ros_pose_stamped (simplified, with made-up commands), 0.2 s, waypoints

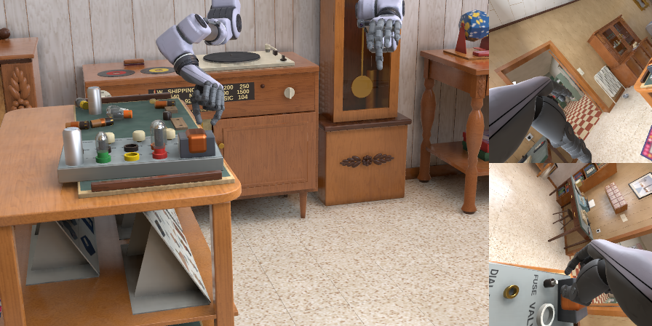R 661 -116 114, 43 2 -90, 11 99 8, 10, tips 15 29 124, 22 64 125, 5 44 74, -11 40 65, -27 38 59. L 455 282 250, 59 4 -80, -80 5 -59, 96, tips 15 12 123, 26 -105 124, 5 -106 125, -16 -106 122, -40 -102 103. Base. Camera 2341 486 573, -91 -27 -31, -28 96 -2
right_pose: {position: {x: 0.6612, y: -0.1158, z: 0.1139}, orientation: {x: 0.062, y: 0.974, z: 0.025, w: 0.218}}
right_gripper: {position: 0.0098}
right_thumb: {thumb_x: 0.0145, thumb_y: 0.0290, thumb_z: 0.1239}
right_index: {index_x: 0.0220, index_y: 0.0641, index_z: 0.1251}
right_middle: {middle_x: 0.0050, middle_y: 0.0436, middle_z: 0.0736}
right_ring: {ring_x: -0.0113, ring_y: 0.0404, ring_z: 0.0654}
right_little: {little_x: -0.0271, little_y: 0.0380, little_z: 0.0589}
left_pose: {position: {x: 0.4551, y: 0.2815, z: 0.2503}, orientation: {x: -0.659, y: 0.684, z: -0.203, w: 0.239}}
left_gripper: {position: 0.0960}
left_thumb: {thumb_x: 0.0150, thumb_y: 0.0120, thumb_z: 0.1231}
left_index: {index_x: 0.0259, index_y: -0.1054, index_z: 0.1244}
left_middle: {middle_x: 0.0050, middle_y: -0.1062, middle_z: 0.1253}
left_ring: {ring_x: -0.0161, ring_y: -0.1063, ring_z: 0.1217}
left_little: {little_x: -0.0397, little_y: -0.1020, little_z: 0.1032}
base: {forward: 0.0000, left: 0.0000, turn_left: 0.000}

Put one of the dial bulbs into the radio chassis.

right_pose: {position: {x: 0.6483, y: -0.1271, z: 0.1365}, orientation: {x: 0.130, y: 0.973, z: 0.007, w: 0.189}}
right_gripper: {position: 0.0145}
right_thumb: {thumb_x: 0.0154, thumb_y: 0.0257, thumb_z: 0.1239}
right_index: {index_x: 0.0228, index_y: 0.0670, index_z: 0.1251}
right_middle: {middle_x: 0.0050, middle_y: 0.0436, middle_z: 0.0738}
right_ring: {ring_x: -0.0115, ring_y: 0.0403, ring_z: 0.0652}
right_little: {little_x: -0.0272, little_y: 0.0380, little_z: 0.0584}
left_pose: {position: {x: 0.4547, y: 0.2815, z: 0.2502}, orientation: {x: -0.659, y: 0.684, z: -0.203, w: 0.239}}
base: {forward: 0.0001, left: 0.0000, turn_left: 0.000}
